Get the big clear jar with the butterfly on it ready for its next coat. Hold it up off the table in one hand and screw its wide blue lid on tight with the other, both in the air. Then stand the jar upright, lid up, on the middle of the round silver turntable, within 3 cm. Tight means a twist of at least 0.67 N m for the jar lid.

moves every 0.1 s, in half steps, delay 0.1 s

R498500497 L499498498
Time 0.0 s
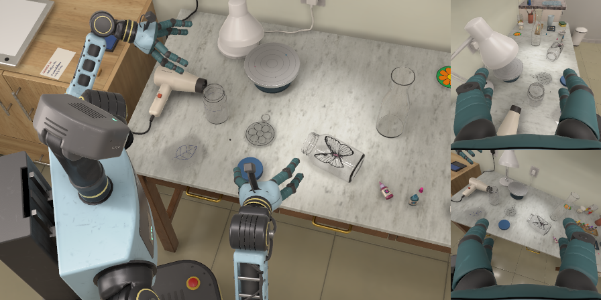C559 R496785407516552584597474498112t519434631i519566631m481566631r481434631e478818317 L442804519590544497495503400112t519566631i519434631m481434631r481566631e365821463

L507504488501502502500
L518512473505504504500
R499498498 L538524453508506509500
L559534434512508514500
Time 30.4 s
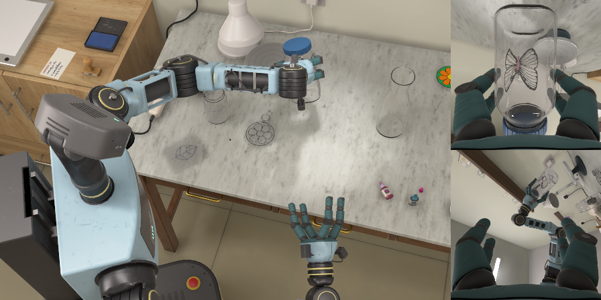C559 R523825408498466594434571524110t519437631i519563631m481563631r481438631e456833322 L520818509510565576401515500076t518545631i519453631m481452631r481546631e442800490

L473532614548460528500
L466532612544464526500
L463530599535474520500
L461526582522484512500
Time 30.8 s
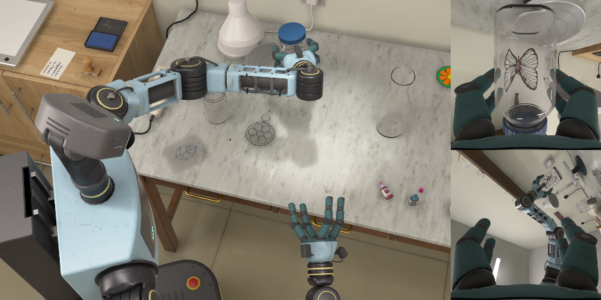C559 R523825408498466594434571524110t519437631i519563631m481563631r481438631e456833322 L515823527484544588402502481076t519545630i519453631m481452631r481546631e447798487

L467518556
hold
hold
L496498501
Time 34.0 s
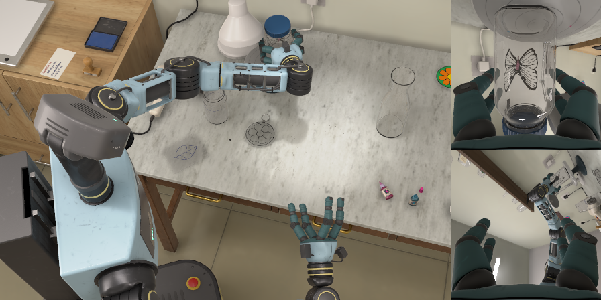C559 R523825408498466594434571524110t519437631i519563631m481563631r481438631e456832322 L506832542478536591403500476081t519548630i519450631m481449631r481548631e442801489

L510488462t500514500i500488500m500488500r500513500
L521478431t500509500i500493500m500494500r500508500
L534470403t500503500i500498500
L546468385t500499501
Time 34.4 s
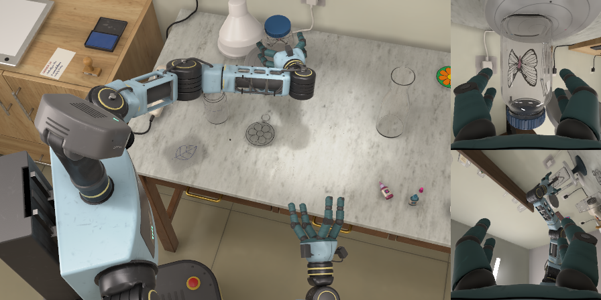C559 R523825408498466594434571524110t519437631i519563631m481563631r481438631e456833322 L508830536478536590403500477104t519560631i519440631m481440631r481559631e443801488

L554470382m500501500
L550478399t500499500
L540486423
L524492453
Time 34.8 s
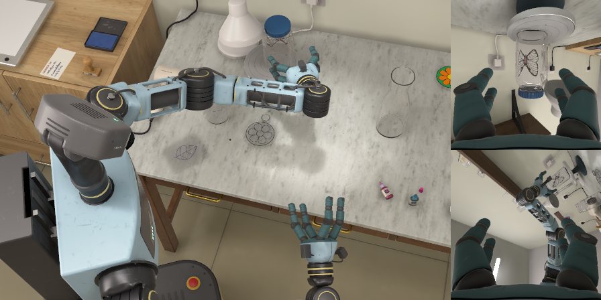C559 R523825408498466594434571524110t519437631i519563631m481563631r481438631e456833322 L516826519478536590403500476102t519559631i519441631m481441631r481559631e451801480

hold
hold
hold
hold
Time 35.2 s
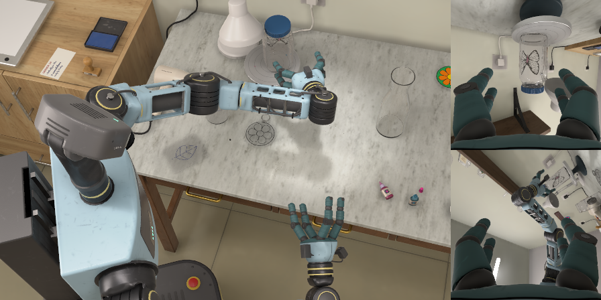C559 R523825408498466594434571524110t519437631i519563631m481563631r481438631e456833322 L519826515478536591403500476102t519559631i519441631m481441631r481559631e455800476

hold
hold
L497500499
hold
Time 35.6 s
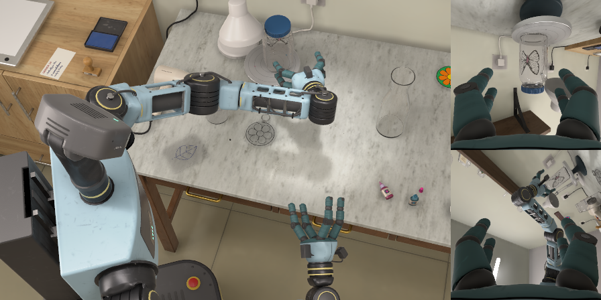C559 R523825408498466594434571524110t519437631i519563631m481563631r481438631e456833322 L519826515478536591403500476102t519559631i519441631m481441631r481559631e455800476

hold
L497500499
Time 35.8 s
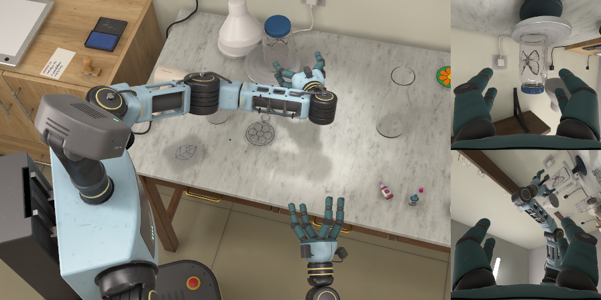C559 R523825408498466594434571524110t519437631i519563631m481563631r481438631e456833322 L519826515478536591403500476102t519559631i519441631m481441631r481559631e455800476

done
